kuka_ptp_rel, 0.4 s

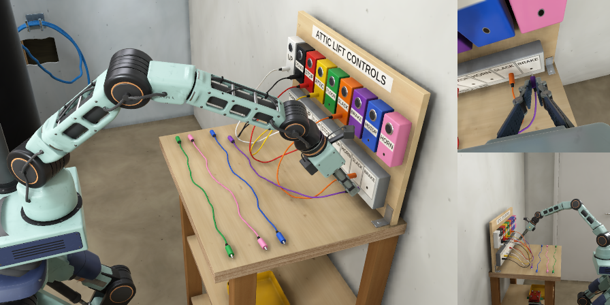R joints 38 43 25 75 -4 29 -22, 747 -230 92, 62 0 -79, 0 -100 0, 13. Torso joints 269. Base. Camera 159 -1032 823, 27 79 -55, 95 -32 0

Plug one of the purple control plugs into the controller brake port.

PTP_REL {A1 -2.22, A2 1.72, A3 -1.64, A4 -3.69, A5 -0.53, A6 1.28, A7 1.88}
GRIP(0.2)
